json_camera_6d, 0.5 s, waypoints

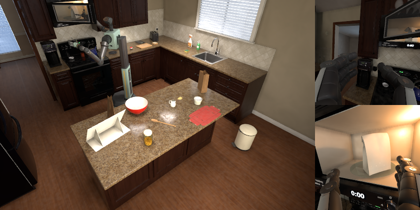R -1347 -1578 3154, -84 -41 35, 53 -50 68, 126, tips 0 -76 145, 23 74 147, 0 74 147, -23 74 146. L -1295 -954 2735, -80 -53 27, 55 -50 67, 47, tips 0 33 145, 23 -32 147, 0 -32 147, -23 -31 146. Base. Camera 2303, 0 -81 -59
{"right": {"position": [-1.347, -1.578, 3.154], "rotation": [0.106, -0.759, -0.643, 0.531, -0.504, 0.682], "gripper": 0.126, "thumb": [0.000, -0.076, 0.145], "index": [0.023, 0.074, 0.147], "middle": [0.000, 0.074, 0.147], "ring": [-0.023, 0.074, 0.146]}, "left": {"position": [-1.295, -0.954, 2.735], "rotation": [0.219, -0.689, -0.691, 0.551, -0.497, 0.670], "gripper": 0.047, "thumb": [0.000, 0.033, 0.145], "index": [0.023, -0.032, 0.147], "middle": [0.000, -0.032, 0.147], "ring": [-0.023, -0.031, 0.146]}, "base": [0.000, 0.000, 0.000]}

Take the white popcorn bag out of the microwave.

{"right": {"position": [-1.479, -1.616, 3.241], "rotation": [-0.016, -0.808, -0.589, 0.789, -0.372, 0.489], "gripper": 0.126, "thumb": [0.000, -0.076, 0.145], "index": [0.023, 0.074, 0.147], "middle": [0.000, 0.073, 0.147], "ring": [-0.023, 0.074, 0.146]}, "left": {"position": [-1.295, -0.953, 2.735], "rotation": [0.218, -0.689, -0.692, 0.552, -0.497, 0.669], "gripper": 0.047, "thumb": [0.000, 0.033, 0.145], "index": [0.023, -0.032, 0.147], "middle": [0.000, -0.031, 0.147], "ring": [-0.023, -0.031, 0.147]}, "base": [0.000, 0.000, 0.000]}
